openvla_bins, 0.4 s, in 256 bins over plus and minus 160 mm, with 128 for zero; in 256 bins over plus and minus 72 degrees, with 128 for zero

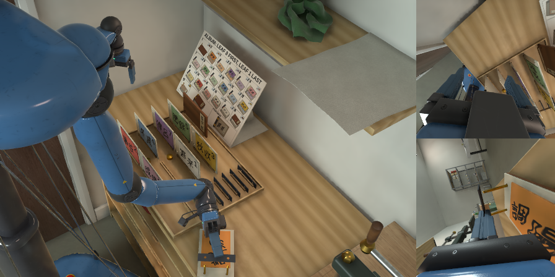R 31 353 1419, 22 82 -52, 0 54 84, 1. L -340 -234 1775, -1 70 72, 98 15 -14, 94. Base. Camera 2136, 1 -70 -72

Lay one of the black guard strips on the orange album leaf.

128 133 123 128 128 128 0 128 128 128 128 128 128 255 128 128 128
